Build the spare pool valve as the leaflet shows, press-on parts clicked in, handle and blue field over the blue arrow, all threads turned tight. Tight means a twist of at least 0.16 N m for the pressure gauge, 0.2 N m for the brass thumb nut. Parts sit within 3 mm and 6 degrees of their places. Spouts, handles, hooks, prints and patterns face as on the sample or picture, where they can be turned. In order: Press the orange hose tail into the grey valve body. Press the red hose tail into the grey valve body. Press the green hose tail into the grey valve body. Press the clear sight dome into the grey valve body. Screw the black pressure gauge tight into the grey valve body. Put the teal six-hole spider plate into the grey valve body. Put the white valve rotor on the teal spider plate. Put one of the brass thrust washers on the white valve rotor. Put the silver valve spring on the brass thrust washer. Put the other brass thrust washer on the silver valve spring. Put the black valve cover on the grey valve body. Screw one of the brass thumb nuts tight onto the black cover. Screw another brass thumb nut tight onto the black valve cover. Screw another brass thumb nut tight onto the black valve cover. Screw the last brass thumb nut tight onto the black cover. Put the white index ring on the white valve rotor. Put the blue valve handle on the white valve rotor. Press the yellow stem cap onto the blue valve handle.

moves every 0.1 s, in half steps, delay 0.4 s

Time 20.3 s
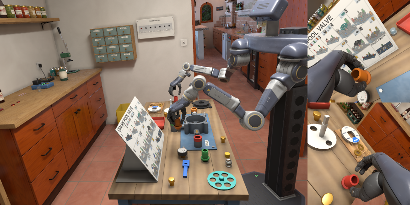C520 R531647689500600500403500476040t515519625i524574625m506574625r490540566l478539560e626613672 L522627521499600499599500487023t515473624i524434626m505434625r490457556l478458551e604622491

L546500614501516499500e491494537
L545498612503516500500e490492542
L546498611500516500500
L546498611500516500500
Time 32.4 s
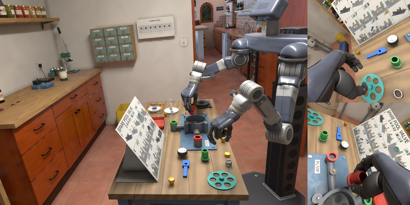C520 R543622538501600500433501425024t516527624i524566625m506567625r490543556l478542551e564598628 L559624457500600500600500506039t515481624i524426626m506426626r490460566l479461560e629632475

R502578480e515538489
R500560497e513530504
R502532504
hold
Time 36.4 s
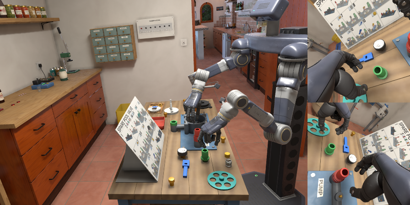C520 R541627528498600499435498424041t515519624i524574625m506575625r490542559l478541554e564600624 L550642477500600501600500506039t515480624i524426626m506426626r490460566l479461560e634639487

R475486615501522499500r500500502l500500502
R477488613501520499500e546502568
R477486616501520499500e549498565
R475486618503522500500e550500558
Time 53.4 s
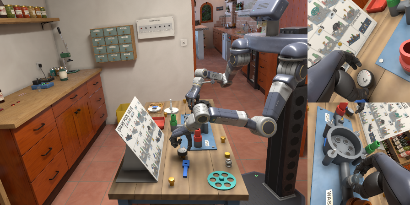C520 R554644598498600501434499425018t516530624i523563625m505563625r490543556l478542551e626622665 L521652494499600500581501442056t515489624i523418625m506418625r490460566l479461560e614626481

R503534500
R501538501
R503538503
R503536503
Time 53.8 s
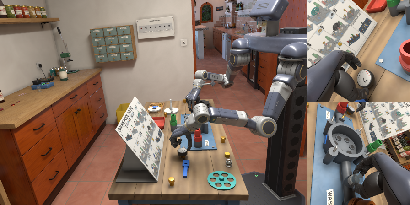C520 R554647597496600501434498425018t515530624i525562625m506563625r490543556l478542551e627623664 L522652494499600500581501442056t515489624i523418625m506418625r490460566l479461560e613626481

R503524503
R503512503
R503504503
R503498503
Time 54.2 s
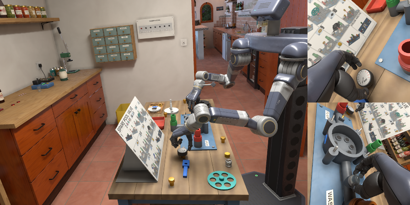C520 R554647597495600500434497425018t515529624i524562625m505563624r490543556l478542551e628623664 L522652494499600500581501442056t515489624i523418625m506418625r490460566l479461560e613626482

R504496501
hold
hold
R503498500 L503510500t500501500i500499500m500498500
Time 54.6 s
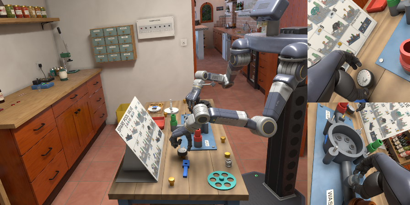C520 R554647597497600501434499425018t515530624i525562625m506563625r490543556l478542551e627623664 L521652494499600500581501442056t515489624i523418625m506418625r490460566l479461560e613626481

L503524500499500499500
L503528500
L503524500
L503516500
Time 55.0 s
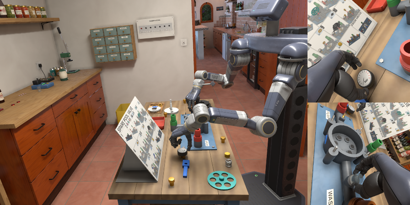C520 R554647597497600501434499425018t515530624i525562625m506563625r490543556l478542551e627623664 L521653494499600500581501442057t515489624i523417625m506417625r490460566l479461560e614626482

hold
hold
hold
R503496500t502518495i498492498m500491497 Lt500494500i500505500m500505500
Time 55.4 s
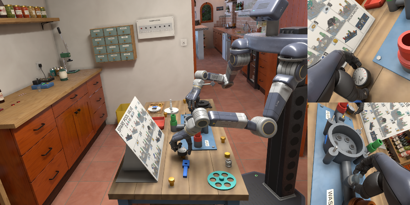C520 R554647597497600501434499425018t515530624i525562625m506563625r490543556l478542551e627623664 L521658494500600500581500442058t515490624i523417625m506416625r490460566l479461560e615627482

R503492500t500499500i500499500m500499500
R503474500t500498500i500501500m500501500 Li500505500
R500454503500502500500t500498499i500502499m500502499 Lt500496500i500505500m500504500
R487438521500512500500t500497499i500504499m500504499 Lt500496500i500505500m500504500
R470436543500522500500t500493500i500508500m500508500r500499502l500499501e467466525 Li500505500m500504500
R451454566499534499500i500508500r500500504l501498505 Lt500501500i500499500m500504500
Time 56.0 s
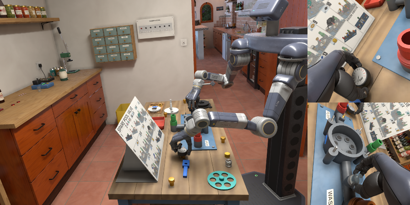C520 R554646598498600501434499425021t515528625i525564626m506565626r490543556l478542551e625622665 L521658494500600500581500442049t515485624i523421625m506420625r490460566l479461560e615627482

R437474586499542499500i499505500r500499504l500499503 Lt501496500i500502500m500501500
R432484592499546499500i499502500r500498506l501498504 Lt501489498i500505499m500503499r500500498l500499498
R430488593500546500500r500498505l501498503e485482511 Lt502482497i499509498m500505498r500500497l501500497
R430488593500546500500m501500500r500500503e481478512 Lt501482497m500507498l501500497
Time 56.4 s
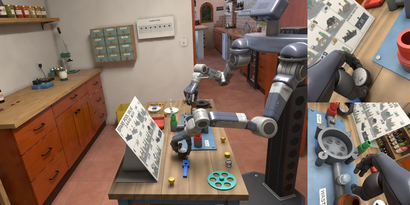C520 R549633604498600501425499433031t515524624i525569625m506570625r490543557l478541552e620616669 L521658494500600500581500442045t514484624i524424626m506424625r490460566l479461560e615627482

R432490592500546500500r500500502l500500502e476478508 Li499510498m500508498r500500497l501499497
R436502587500544500500r500500502e476486503 Lt501483497r500500497l501500497
R443516575500538500500l500500501e480494498 Ll500500498
R463530550501524501500r500499501l500500501e490506493 Lr500500497l500500498
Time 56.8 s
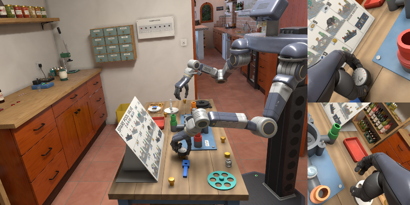C520 R533630625499600500407499463037t515521624i524573625m506573625r490541563l479538557e617612671 L521658494500600500581500442043t515482624i524425625m506424625r490460564l479461558e615627482

R483538522501510501500e501514493
R497526506 Lr500499497l500499498
hold
hold
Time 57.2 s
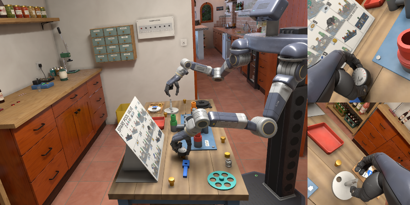C520 R520632642500600499400500493037t515521624i524573625m507573625r490541565l478538559e613610671 L521658494500600500581500442042t514482624i524425625m506424624r491460560l479461555e615627482

Lt502483497r499499499l500499499
hold
hold
Lr500499499l500499499
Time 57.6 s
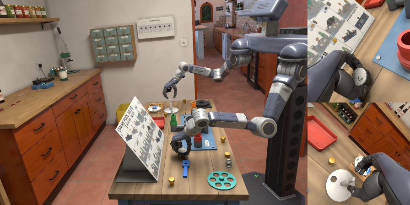C520 R518636644500600500400500495037t515521624i524573625m507573625r490540566l478539559e614612671 L521658494500600500581500442042t514482624i524425625m506424624r491459558l479460552e615628482

R501498496
hold
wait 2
L503474497
L503446497
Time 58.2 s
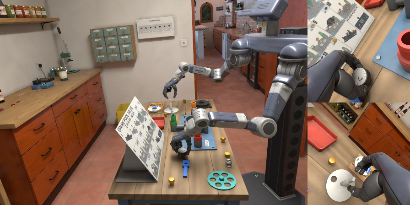C520 R518636644500600500400500495037t515521624i524573625m507573625r490540566l478539559e613612671 L521658494500600500581500442042t515482624i524425625m506424624r490458556l478458551e615628482

R503498500 L501414499500496500500
L504394504501492499500
L518390524500488500500
L535404548500486500500
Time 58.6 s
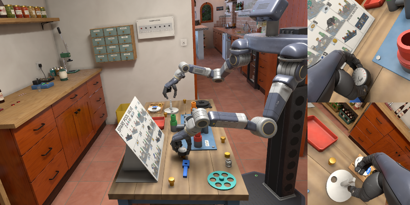C520 R518636644500600500400500495037t515521624i524573625m507573625r490540566l478539559e613612671 L521654494500600500581500442042t515482624i524425625m506424624r490458556l478458551e613626482

L555438573500486500500
L568472593500486500500
L572494599501486499500
L571504598501488499500e525530533
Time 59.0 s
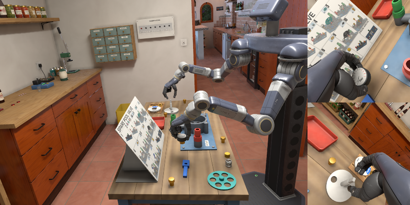C520 R518636644500600500400500495037t515521624i524573625m507573625r490540566l478539559e614612671 L524633498500600500585500448042t515482624i524425625m506424624r490458556l478458551e609622481

L562528587500488500500e534532531
L549548568500488500500
L530556538
L511550512501498499500
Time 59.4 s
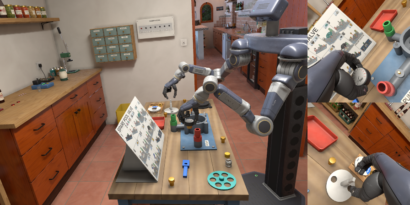C520 R518636644500600500400500495037t515521624i524573625m507573625r490540566l478539559e613612671 L538627518500600500590500457042t515482624i524425625m506424624r490458556l478458551e614629488

L501530499
hold
hold
hold
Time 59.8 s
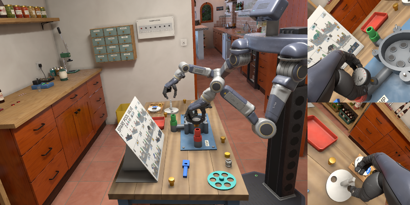C520 R518636644500600500400500495037t515521624i524573625m507573625r490540566l478539559e613612670 L546637531500600500593500463042t515482624i524425625m506424624r490458556l478458551e623636493

hold
L504502498499498501500
L503506500496496502500
L503510500497496500500
L501514499
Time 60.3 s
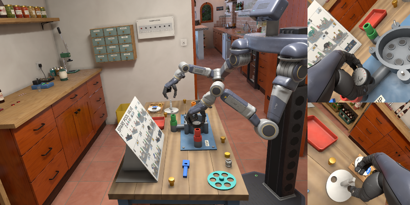C520 R518636644500600500400500495037t515521624i524573625m507573625r490540566l478539559e613612670 L546640531500600500593500464042t515482624i524425625m506424624r490458556l478458551e624637493

L503516497
L503514497
hold
L501504499
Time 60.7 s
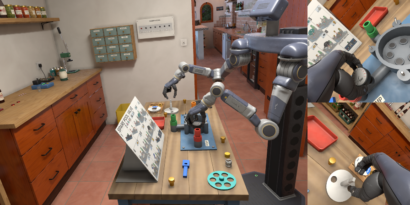C520 R518636644500600500400500495037t515521624i524573625m507573625r490540566l478539559e613612670 L546642531500600498594499466042t515482624i524425625m506424624r490458556l478458551e625637494

hold
hold
L501500499503500500500t501491499i499505500m500504500
L498498493t499500500i500500501m500501500
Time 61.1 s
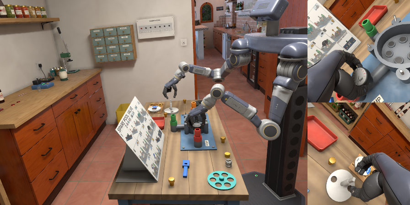C520 R518636644500600500400500495037t515521624i524573625m507573625r490540566l478539559e613612670 L546643531500600498594500466042t515482624i524425625m506425624r490458556l478458551e626638494

L493500472t500501500i500499500m500499500
L487500451t500502500i500497500m500497500
L506498452t500503500i500497499m500495500
L527498470t500505500i500495500m500495500r500501502l500501501
L533500514m500496500r500503503l501502505
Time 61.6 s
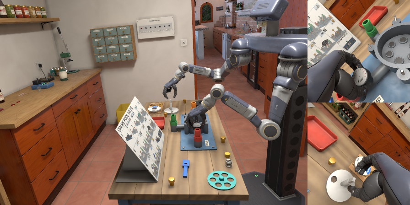C520 R518636644500600500400500495037t515521624i524573625m507573625r490540566l478539559e613612670 L545643528500600499594500466045t515484624i524423626m506425625r490458556l478458551e626638493

L530500554r500501506l500501503
L533500577r500501504l501502506
L528500576i501510500r500500503
L492500554i500509500m501508500r500500502
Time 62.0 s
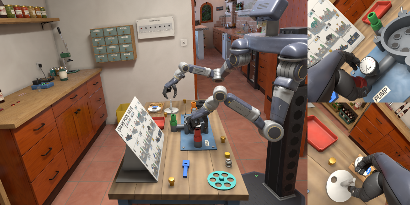C520 R518636644500600500400500495037t515521624i524573625m507573625r490540566l478539559e613612670 L548643523499600499594500467055t515488624i523415625m506419625r490459558l478459552e630639493

L447498520i500502500m500508500r500500502l500500502
L445500483i500499500m500502500r500500502
L466502454m500499500r500500502
L478500440r500500502
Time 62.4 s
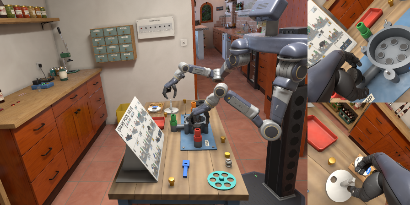C520 R518636644500600500400500495037t515521624i524573625m507573625r490540566l478539559e614612670 L550643537500600499594500466056t515489624i524419625m506417625r490460563l479461558e627639496

L484498437t491491500m500499500
L514500443t492487500
L552500460t497492500
L555498504t501499500
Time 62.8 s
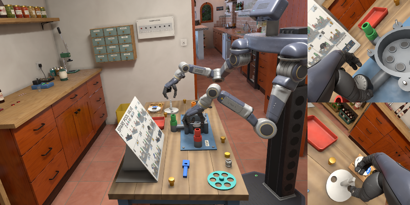C520 R518636644500600500400500495037t515521624i524573625m507573625r490540566l478539559e613612670 L542644531501600499594499466066t521499624i524418625m506418625r490460565l478461559e623636494

L542498549
L534500576t502502500
L528500576i502511500e492500509
L490500553i500509500m501509499
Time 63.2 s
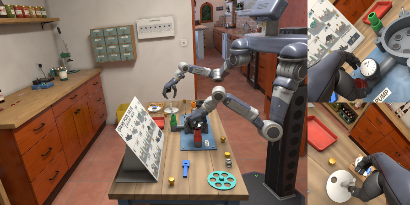C520 R518636644500600500400500495037t515521624i524573625m507573625r490540566l478539559e613612670 L548643523499600499594500467055t513487624i523415625m506418625r490460566l479461559e630639493

L446498519i500502500m500508499
L444500482i500499500m500502500
L466502457m500499500
L478500440
